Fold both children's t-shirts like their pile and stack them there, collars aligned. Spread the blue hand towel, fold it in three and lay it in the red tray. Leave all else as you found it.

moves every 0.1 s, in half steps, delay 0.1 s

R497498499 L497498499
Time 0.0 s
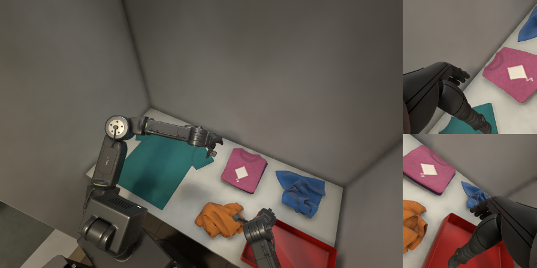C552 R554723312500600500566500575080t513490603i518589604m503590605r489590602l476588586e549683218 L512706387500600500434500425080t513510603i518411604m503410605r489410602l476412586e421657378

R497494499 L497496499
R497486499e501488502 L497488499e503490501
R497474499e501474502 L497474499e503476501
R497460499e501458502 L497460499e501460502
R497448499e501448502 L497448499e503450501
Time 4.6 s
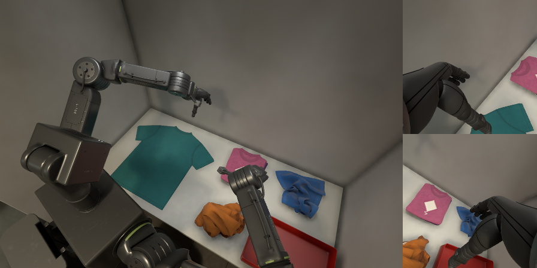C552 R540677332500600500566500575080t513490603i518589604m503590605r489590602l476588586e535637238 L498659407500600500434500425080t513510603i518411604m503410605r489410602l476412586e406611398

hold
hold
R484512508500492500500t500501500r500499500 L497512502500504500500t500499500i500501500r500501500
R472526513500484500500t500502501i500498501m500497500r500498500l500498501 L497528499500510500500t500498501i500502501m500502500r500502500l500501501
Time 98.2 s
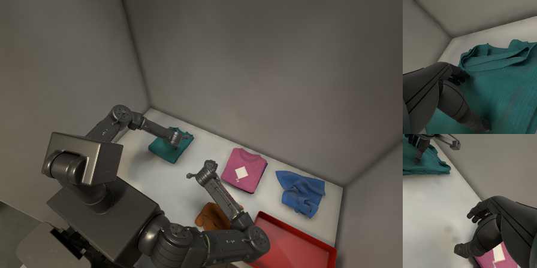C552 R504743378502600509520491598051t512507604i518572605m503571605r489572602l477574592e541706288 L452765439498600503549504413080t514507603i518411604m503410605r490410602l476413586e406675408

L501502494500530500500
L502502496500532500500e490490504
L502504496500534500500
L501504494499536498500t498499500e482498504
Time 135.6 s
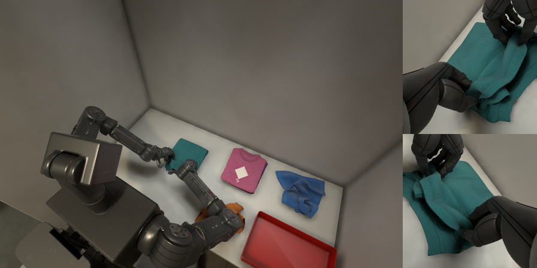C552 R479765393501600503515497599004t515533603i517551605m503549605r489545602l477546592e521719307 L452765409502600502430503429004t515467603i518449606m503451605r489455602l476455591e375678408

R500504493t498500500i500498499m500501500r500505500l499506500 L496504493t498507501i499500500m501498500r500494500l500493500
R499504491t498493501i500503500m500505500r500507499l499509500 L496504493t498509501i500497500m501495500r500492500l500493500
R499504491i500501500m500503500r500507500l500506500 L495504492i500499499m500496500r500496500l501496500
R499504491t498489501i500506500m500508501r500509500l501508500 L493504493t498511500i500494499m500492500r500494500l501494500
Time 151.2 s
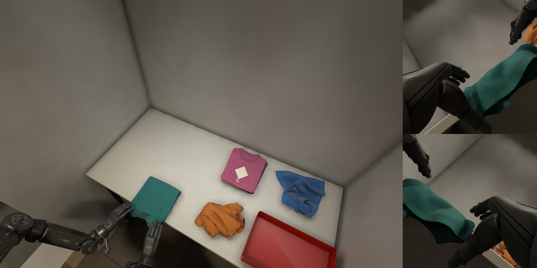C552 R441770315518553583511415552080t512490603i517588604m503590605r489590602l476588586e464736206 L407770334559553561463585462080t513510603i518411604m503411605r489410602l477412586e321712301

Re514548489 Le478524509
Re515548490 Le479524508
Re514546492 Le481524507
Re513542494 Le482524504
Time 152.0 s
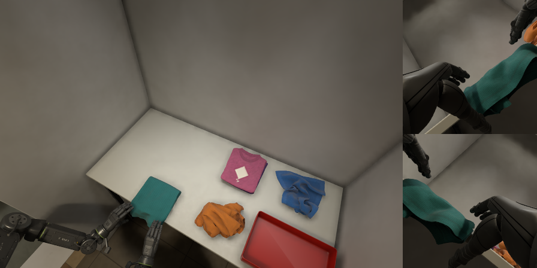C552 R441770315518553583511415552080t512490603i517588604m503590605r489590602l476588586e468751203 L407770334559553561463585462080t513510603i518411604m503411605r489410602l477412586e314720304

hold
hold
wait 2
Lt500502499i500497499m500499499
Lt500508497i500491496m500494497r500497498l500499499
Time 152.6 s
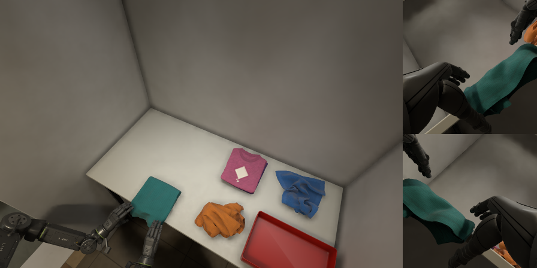C552 R441770315518553583511415552080t512490603i517588604m503590605r489590602l476588586e469753203 L407770334559553561463585462080t513511603i518411604m503411605r489410602l477412586e313721304

Lt498514492i499486491m500487492r501491495l499494496
Lt500517488i499486490m500484489r500483490l499490493
Lt499513489i500487490m500485489r500483488l498485486
Lt502507493
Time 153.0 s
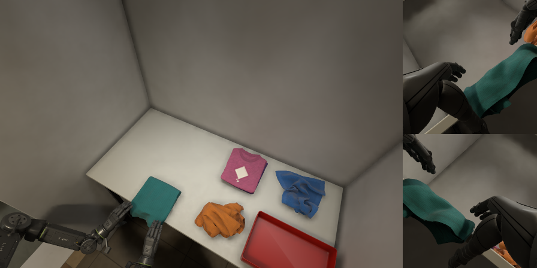C552 R441770315518553583511415552080t512490603i517588604m503590605r489590602l476588586e469753203 L407770334559553561463585462080t512527594i517396595m503396596r489397595l476406581e313721304

Lt503503497r500494495l499493493
Lt504502499
Lt500501499i500500499l499497496
Lt498500499l499497496
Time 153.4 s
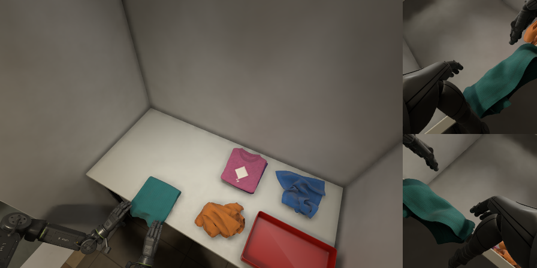C552 R441770315518553583511415552080t512490603i517588604m503590605r489590602l476588586e469753203 L407770334559553561463585462080t514531590i518390590m503389591r489389588l475397573e313721304

Rt500498500i500503499m500501500 Lt497500500
Rt501492496i500510495m500506497r500503498l500501500 Lt499500500
Rt499486492i500519489m500513492r500510494l500505496
Rt500484488i500517488m500514490r501514492l499509493 Lt499500499
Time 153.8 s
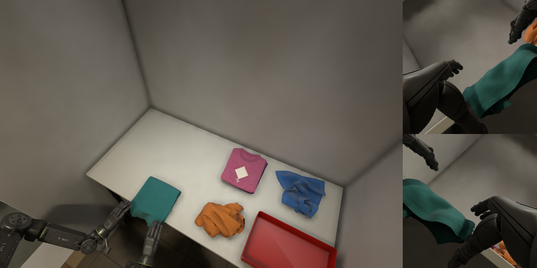C552 R441770315518553583511415552080t513484601i517593602m503593604r489591601l476588586e469753203 L407770334559553561463585462080t512531590i518390590m503389591r489389588l474396571e313721304

Rt499487489i500513490m500514489r501514490l498515487 Lt500500499
Ri500508492m500510492
Rt501497497i500503496r500507494
Rr499505496l500504495
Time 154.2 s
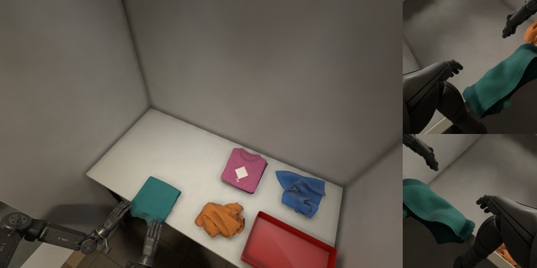C552 R441770315518553583511415552080t512470589i517610590m503610592r490607591l475602574e469753203 L407770334559553561463585462080t512531589i518390590m503389591r489389588l474395570e313721304

Rt501501501i500497502m500498501r500501500l500501499 Lt500499502i500501502m500502502r500503502l501501501
R501500497504502500500t500502502i500498502m500499501r500499501 L500502500503498498500t500498502i500501501m500501500
R499504498511502498500t500501501i500500501r500499501l501498502 L500508500507498493500t500499501m500501501l501502502
R500508500517504497500t500504504i500495504m500496504r500495504l501496504 L503514501513496487500t500496504i500506505m500505504r500505504l501503503e515534490
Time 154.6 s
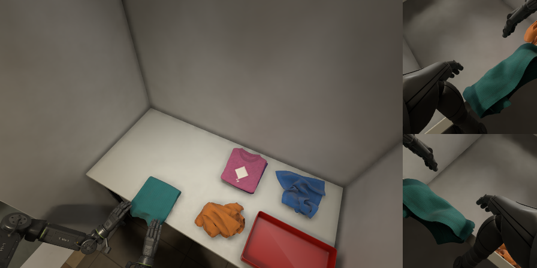C552 R441770315518552583511415551080t513470590i517608591m503609591r490609590l475603572e469753203 L407770334559552561464585462080t512530590i518391591m503391592r489391589l475397573e313721304

R500510504523504495500t500505505i500494504m500494505r500495504l501496504 L504516502518496484500t500494505m500506505r500505504l501503504e520546483
R503510508526504496500i500493505r500495504l501497503 L506518506520496483500t500491507i500505504r500505504l501503503e523550481
R505508511526502496500t500503503i500495504m500495504r500495504l501498503 L506516510520496483500t500496503i500507505m500505504r500505504l500503503e528546480
R504506514523502495500t500507504i501496503m500495503r500495504l500497503 L508514514517496485500t500494503i500506504m500505503r500505504l500503503e528540485
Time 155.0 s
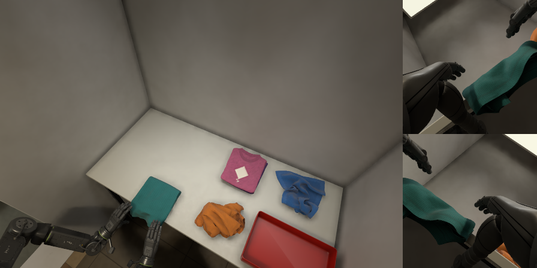C552 R442772317522540589510408539080t513475595i517602596m503604596r490603594l476599577e466754205 L408773335562540567473592471080t513523596i518397596m503396597r489397594l476402578e316727302

R506504517518502496500t500504502i501494503m500495503r500494504l500496504 L512510516513498487500t500499501i500506504m500505504r500506504l500504503e525532487
R509502522514502496500t500502501i500495503m500495503r500495503l500496503 L515504521509498492500i500504502m500505503e523528488
R514500529510500496500t500501501i500496503m500496503r500496502l500497502 L520502528507500493500t500499501i500504502m500505503r500504502l500502502e523526488
R516498537508500497500t500502501m500496503 L526500538506500494500t500496502e529524489
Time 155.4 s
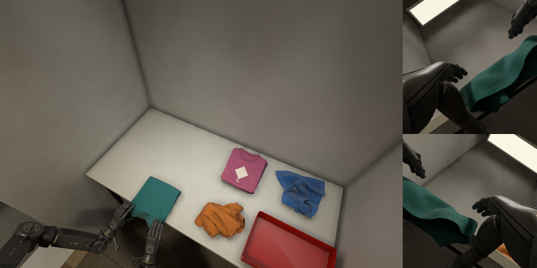C552 R443772320523530592508405529080t513480598i518596600m503599600r490597598l476594581e464754210 L410774338564531571480595477080t513520598i518403600m503402601r489403598l477407582e321734299

R519498542506500499500t500503502 L530500545504500495500t500496502e534524490
R519498542t500503501i500499500m500499500 L529500543503500498500t500498500e535518495
R518498536t500505502i500496501m500498500 L525500536t500493502i500504502m500503501
R511498521t500501500i500499500m500499500 L515498524t500499500i500499500m500499500l500501500
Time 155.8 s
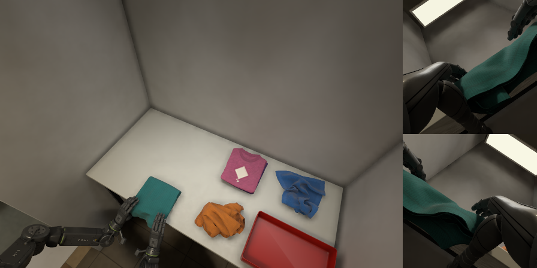C552 R446772328523526594507403525080t513483600i518594602m503595602r490595599l476592582e461752217 L415775347565526571482596480080t513516600i518406601m503405602r489405599l476407582e326738297

Rt500504501i500498501m500498501 Lt500496502i500502501m500501501r500506503l500505503
R503498501t500508503i500495502m500497501r500493503l500495504 Lt500492502i500504501m500503500l500505503
Rt500499500i500502499m500501500r500499500l500497502 Lt500494502i500504501m500503501r500505502
Rr500501499l500501499 Lt500498501i500501501l500502502
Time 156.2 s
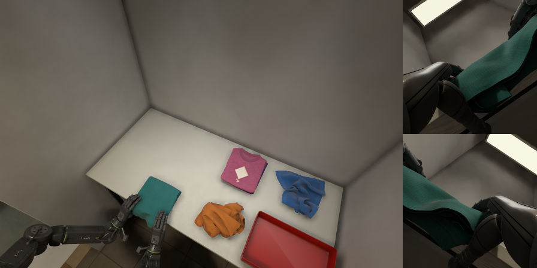C552 R447772330523526594507404525080t513489602i518590603m503592603r490592601l476590584e461751220 L416774349565526571482596481080t512509602i518410603m503408603r489410602l476412585e328738298

Lt500503500i500498500m500499501
Lt500503499i500499500r500501500
Lm500501500r500502500l500502501
Rl500501499 Lr500502500
Rt500501500i500501500r500498502 L501498497t500501500m500501500
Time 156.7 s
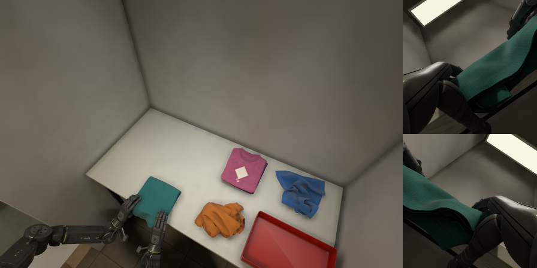C552 R447772330523526594507404526080t513485601i518594601m503594603r490595599l477590584e461751220 L416774349565526572482596481080t512511602i518409603m503408604r490413602l476414587e328738298

R500494496t500505502i500499501m500499501r500495503l499498501 L501494497t500502500i500499500m500499500r500498499l500497499
R500490496t500501501i500498501r500499501l499502498 L501490497t500502500m500498500r500495499l500495497
R499486494t500503501m500498500r500496501l499500500 L500484496t500502499i500499499r500494498
R499484494t500499500m500498501r500501500l499503498 L500482493t500499500i500502501m500501500r500499501l500499500
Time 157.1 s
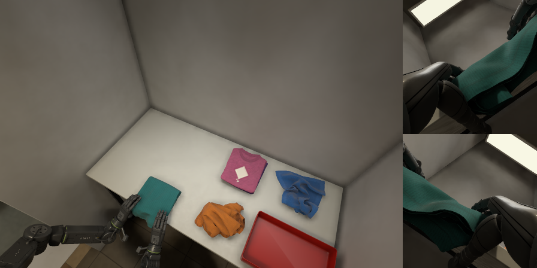C552 R447771330523526594507404526080t513487602i518593602m503594603r490592601l477587586e461751220 L416774349565526572482596480080t512513602i518408603m503408604r489410601l477412586e328738298

R497484492t500502500i500499500m500499500r500497501l499500500 L499482494t500500501i500501500m500501500r500499500
R496488490t500508502i500496502m500498501r500497501 L497484492t500497502i500503502m500504502r500503501l500501501
R495490489t500502502i500498502m500497502r500498501 L495488489t500498501m500501500r500505501l500502501
R495492489i500498502m500496501r500496500l500499500 L493490485t501492502i500505502m500503501r500507501l500504502
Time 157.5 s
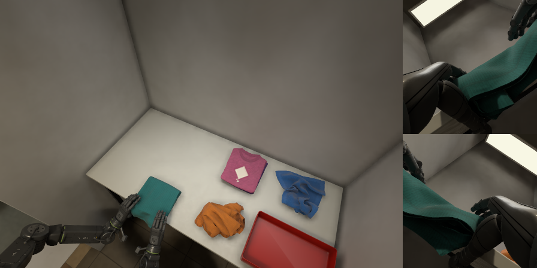C552 R447769329524526594507404526080t513492603i518591603m503591604r490589602l477585587e462751218 L416771348565526572482596480080t512512603i517411604m503410605r490410602l476412586e326737298

R494492487498500501500t500499501i500496502m500495501 L492490484t500496501i500503501m500503500r500504500l500502501
R494492487t500502501i500495502m500495500r500496500l500498501 L492490484498500501500t500498501i500504501m500504501r500504500l500502501
R493494485t500503501i500496501m500495500r500496500 L494492483t500496500i500504500m500506500r500503500
R494494487498500501500t500507501i500493500m500495500r500495500l500497501 L492492484497500502500t500493501i500504500m500505500r500505500l500503502
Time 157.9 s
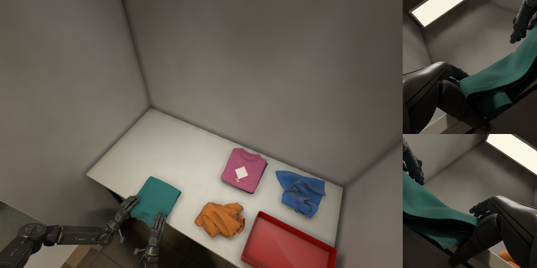C552 R446768327523527593507404526080t513491604i518587605m503586605r490585602l477582589e463751216 L415770346565527571482596480080t513507604i517415606m503413605r490416602l477418589e324736298

R496496486t500505501i500496500m500495500r500495500 L492492484t500494500i500503499m500505500r500505500
R496494486496500500500t500507500i500494500m500495500r499495500l500495502 L492492484498500504500t500495500i500504500m500505500r500505500l500504502
R494494487t500509500i500495500m500495500r499495500 L492492484t500496500i500504500m500505500r500505500l500502501
R495494489496500500500t500510500i500491500m500495500r500495500l499496501 L493492485498500504500t500495500i500505500m500508500r500505500l500504501
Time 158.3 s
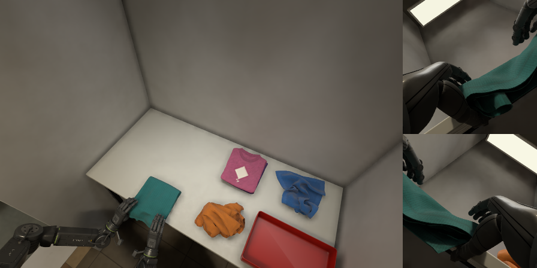C552 R445767325523529593508404528067t513499605i518579605m504579605r489578602l478576591e464752214 L413769343564529571480596478066t513500605i517421605m504420605r490422602l477422591e321735298

R495496489t500505500i500496500m500495500r500495500 L494492487t500495500i500504500m500505500r500505500l500505501
R498498489497500502500t500505500i500496500m500492500r500495500l500496500 L495494489497500502500t500492500i500508500m500508500r500505500l500506501
R498498489497500502500t500503500i500496500m500495500r500495500l500497499 L495494492497500502500t500495500i500505500m500505500r500505500l500505500
R496496490t500507500i500491500m500492500r500495500l500497499 L495494492t500493500i500508500m500505500r500505500l500505500
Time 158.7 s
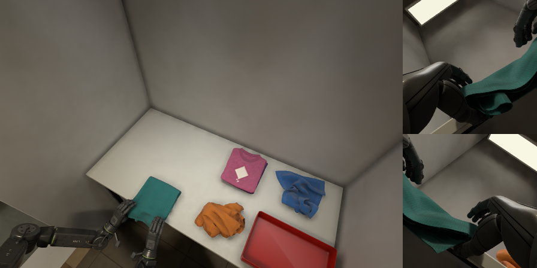C552 R444767324523531592508405530052t513507605i518572605m504571605r489572602l477571592e464753212 L412768341564531571479595477051t513493605i517429605m504429605r490429602l477428592e318734298

R497494492496500500500t500508500i500495500m500495500r500495500l500496500 L495494492498500504500t500496500m500505500r500505500l500504500
R499496494t500503500i500495500m500495500r500495500l500494500 L497494492t500496500i500505500m500505500r500505500l500504500
R499496494t500503500i500495500m500495500r500495500 Lt500496500i500505500m500505500r500505500l500504500
R500498496498500501500t500500499i500499500m499500500r500494500l500496500 L500496496498500501500t500496500m500505500r500504500
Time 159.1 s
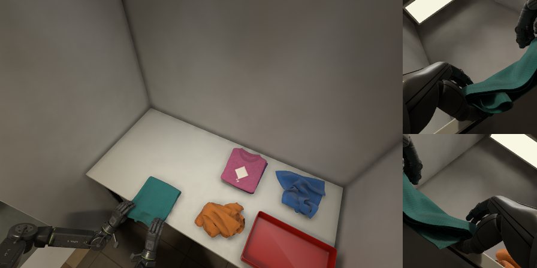C552 R443767323523534591508406533039t513513605i518565605m504565605r489566602l477565592e465753210 L411767340563533570477594475040t513488605i517435605m504435605r490435602l477434592e317733298

Rt500508499i500497500m500499500r500494500l500497500 Lt500496500
Rt500503500m500498500r500499500l500501500 Lt500494499i500504499r500506500l500505500
Rt500506499i500495499r500496500l500497500 Lt501485497i500509498m500504499r500506500l500506500
Rt501514497i500491498m500494499r500495500l500495500 Lt501483496i500510498m500505499r500506500l500506500
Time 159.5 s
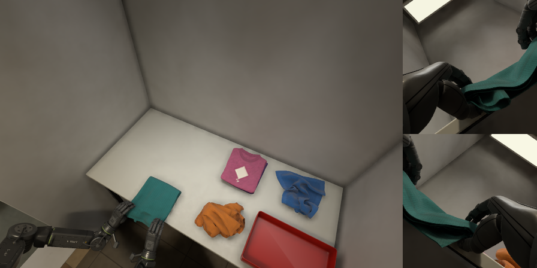C552 R443767322523534591509406533031t513518604i517561605m503562605r489561602l477562592e465753210 L411767340563534570477594475029t513482604i517441605m504439605r490441602l477439592e316733298

Rt501514497i500491498 Lt501490498i500506499r500504500l500504500
Rt500507499i500495500r500496500l500496500 Lt500499500i500502500r500504500l500504500
Rt500499501m500498500r500496500l500496500 Lt499504502i500500501m500502501r500504500l500504500
Rt499496502i500500501l500496500 Lt499505502
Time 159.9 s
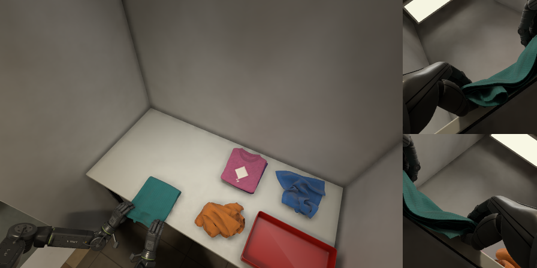C552 R443767322523534591509406533013t514530602i517553604m503557604r489555602l477556592e465753210 L411767340563534570477594474012t514471602i517447604m504444604r490446602l477445592e316733298

Rm500498500r500497500l500497500 Lr500503500l500503500
Rt500498500r500497500l500497500 Lm500501500r500503500l500503500
Rt500499500m500498500r500497500 Lm500501500
Rt500499500l500498500 Lt500501501r500502500l500502500
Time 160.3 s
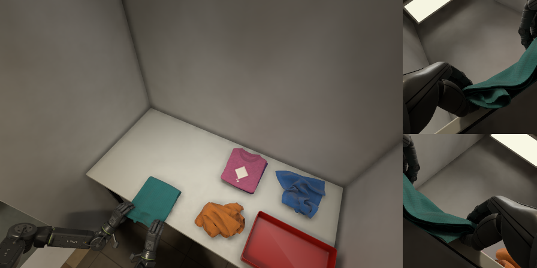C552 R443767322523534591509406533016t513526604i517553605m503556604r489551602l477552592e465753210 L411767340563534570477594475016t513475604i517447605m504445605r490450602l477449592e316733298

hold
Rt500498500 Lt500501500
Li500501501m500501500r500501500l500501500
hold
Rt500499501m500500501
Rt500501500
Rt500504500i500498500m500499500 L501500497i500499500r500499500l500499500
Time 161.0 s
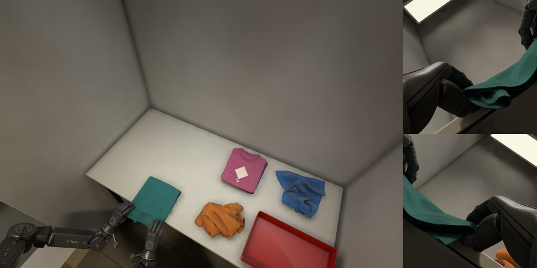C552 R443767322523534591509406533017t513524604i517553605m503555605r489549602l477551592e465753210 L411767340563534570477594475016t513476604i517448606m504446605r490452602l477451592e316733298

R501500497t500506499 L500500496t500498501i500502500m500502500r500497500l500497500
R502502499t501511497i500494499m500496499r500499500l500499500 L500502496t500496501m500503500
Rt502517494i500490497m500494498 L497502495t500495500i500504500m500505500r500501500l500501500
Rt502517493i500490496m500494498r500498500l500498500 Lt500493500i500506500m500505500r500506500l500505500
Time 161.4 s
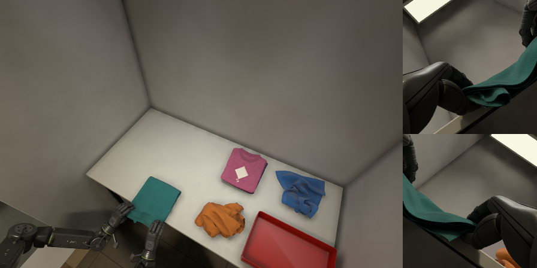C552 R444767322523534591509406533007t513531603i518550605m503552605r489549602l477550592e465753210 L411767340563534570477594475012t513474605i517450606m504449605r490450602l477448592e316733297

R499500498m500495498 Lt500493500i500506500m500505500l500506500
Rt501515494i499491497r500498500 Li500507499m500506499r500506500l500506500
Rl500499500 Lt500492499i500509498m500507499r500506499l501506500
R501500497i499490497m500495499l500499500 L501500497t500495499m500507499r500506499l501506500
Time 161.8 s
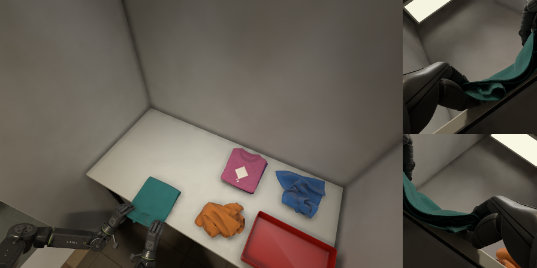C552 R443767322523534591509406533005t514533602i518550605m503551604r489547602l477549592e465753210 L411768340563534570477594475006t513471606i517453607m504453606r490456603l476455592e316733297

Rt501515494i499489496m500494498r500498500l500498500 Li500505499m500507499
Li500503499m500508498r500503500
Rt502516493i500488496m501494498 L501498497t501484495i499508497m500505497
Lt502475492i499512496m500506496
Rl500499500 Lt503468487i498516493m501508495
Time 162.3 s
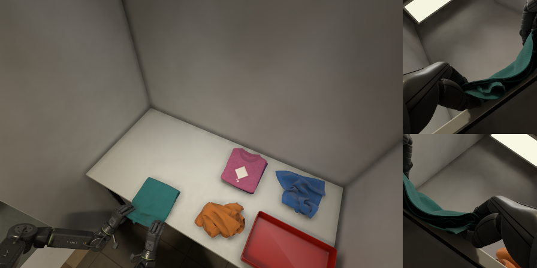C552 R443767322523534591509406533004t513533603i517549605m503550605r489546603l477547592e465753210 L411768340563534570477594475004t513473606i518456606m503456607r489461602l477460592e316733297

Rt501517493m500494498r500498500
Rm500493498 Li497516493
Ri498488496
Rl500499500 Lt502470487m500510495
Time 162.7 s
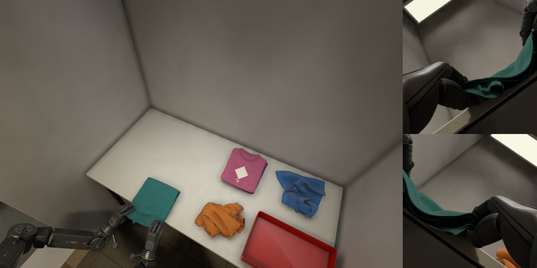C552 R443767322523534591509406533004t514532603i518549605m503550605r489544603l477546592e465753210 L411768339563534570477594475003t514471606i520456606m504454607r489461603l477460592e316733297

Rt501518492i499487495
Rt502519492m500493497r500499499
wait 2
Ri499487495r500499500l500499500
R502496499 L502496499
R503488501497500499500 L502488499498500501500
